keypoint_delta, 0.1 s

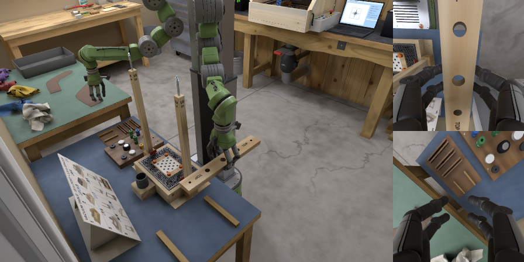R -597 736 1357, -4 100 0, 2 0 -100, 33, tips 19 -25 147, 18 25 146, -18 25 147, -18 -25 147. L 56 709 759, 0 100 0, 66 0 -75, 47, tips 18 32 146, 18 -32 146, -18 -32 146, -18 32 146. Base. Camera 1663, -4 60 80, 100 6 0

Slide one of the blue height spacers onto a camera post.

R514520484512500506481499501t500500500i500500500m500500500r500500500 L500499500490500512510500489t500475492i501538485m501537486r501464486 B500500500
